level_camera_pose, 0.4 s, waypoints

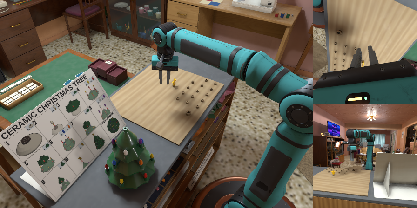R 32 651 869, -1 100 -1, -100 -1 6, 21. Camera 812, 0 67 74, 100 1 0
R508663467499600499400499506021

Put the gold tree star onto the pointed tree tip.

R522680506500600500416500554021
